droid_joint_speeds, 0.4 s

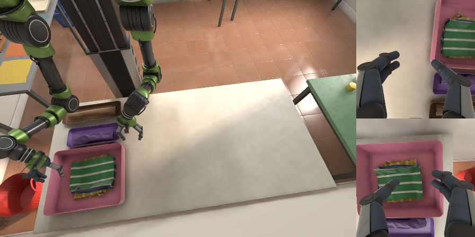R joints 23 14 110 50 -109 81, 578 -317 224, 44 0 -90, 1 -100 0, 66, tips 0 -42 145, 12 41 147, -12 41 146. L joints -14 -7 134 37 -93 107, 445 67 217, 39 -6 -92, -5 -100 4, 66, tips 0 42 146, 12 -41 147, -12 -41 147. Torso joints 682. Base. Camera 791 267 1057, -44 7 -90, 18 98 -1

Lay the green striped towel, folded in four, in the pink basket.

[0.00, -0.05, 0.09, 0.00, 0.02, -0.02, 0.32, 0.000, -0.018, 0.000, 0.000, 0.020, 0.000, 0.000, 0.018, 0.000, 0.07, -0.04, 0.06, 0.02, -0.02, -0.09, 0.31, 0.000, 0.018, 0.000, 0.000, -0.018, 0.000, 0.000, -0.018, 0.000, 0.000, 0.000, 0.000, 0.000]
